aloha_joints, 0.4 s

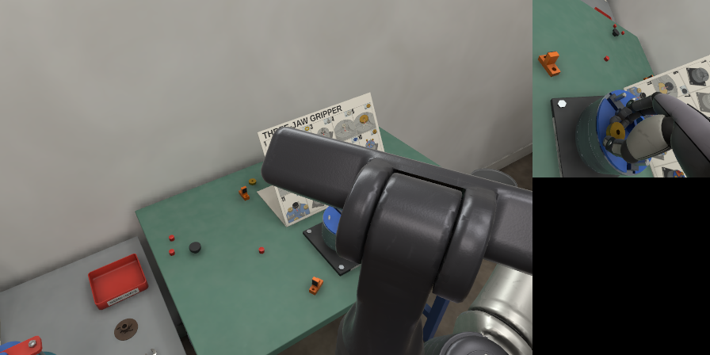R joints 113 62 46 86 -48 -40 -49, 537 -267 964, -1 -2 -100, 66 75 -2, 18, tips 13 26 104, 21 55 105, 5 59 105, -8 34 53. Torso joints 831. Base. Camera -77 108 1721, 75 -16 -64, -25 -97 -5
[1.980, 1.085, 0.803, 1.496, -0.843, -0.705, -0.860, 0.22, 0.013, 0.026, 0.104, 0.021, 0.055, 0.105, 0.005, 0.059, 0.105, -0.008, 0.034, 0.053, 0.831, 0.000, 0.000, 0.000]

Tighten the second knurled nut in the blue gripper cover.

[2.315, 0.939, 0.333, 1.741, -1.375, -0.319, 0.255, 0.03, 0.014, 0.038, 0.100, 0.019, 0.045, 0.102, 0.005, 0.051, 0.102, -0.008, 0.034, 0.050, 0.832, 0.000, 0.000, 0.000]
